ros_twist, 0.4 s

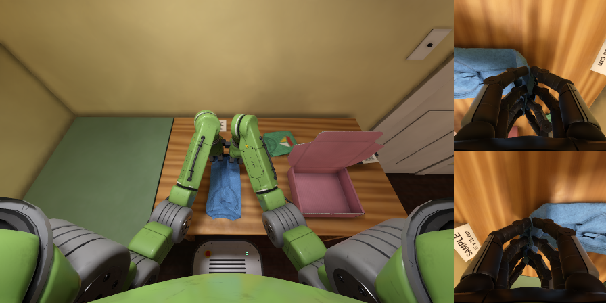R 499 -33 91, 14 9 -99, -99 1 -14, 0, tips 19 -6 148, 18 9 146, -18 5 148, -18 -11 148. L 511 43 91, 14 -9 -99, 99 -1 14, 1, tips 19 7 147, 18 -10 146, -18 -8 147, -18 8 148. Base. Head 0 57. Camera 103 0 757, 54 0 -84, 0 -100 0

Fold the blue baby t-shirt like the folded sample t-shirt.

right_twist: {linear: {x: -0.112, y: 0.004, z: 0.049}, angular: {x: -0.01, y: -0.20, z: -0.02}}
right_gripper: {position: 0.000}
right_thumb: {thumb_x: 0.000, thumb_y: 0.000, thumb_z: 0.000}
right_index: {index_x: 0.000, index_y: 0.000, index_z: 0.000}
right_middle: {middle_x: 0.000, middle_y: 0.000, middle_z: 0.000}
right_ring: {ring_x: 0.000, ring_y: 0.000, ring_z: 0.000}
left_twist: {linear: {x: -0.118, y: 0.005, z: 0.049}, angular: {x: 0.00, y: -0.20, z: -0.02}}
left_gripper: {position: 0.000}
left_thumb: {thumb_x: 0.000, thumb_y: 0.000, thumb_z: 0.000}
left_index: {index_x: 0.000, index_y: 0.000, index_z: 0.000}
left_middle: {middle_x: 0.000, middle_y: 0.000, middle_z: 0.000}
left_ring: {ring_x: 0.000, ring_y: 0.000, ring_z: 0.000}
cmd_vel: {linear: {x: 0.000, y: 0.000}, angular: {z: 0.000}}
head: {pan: 0.00, tilt: 0.00}
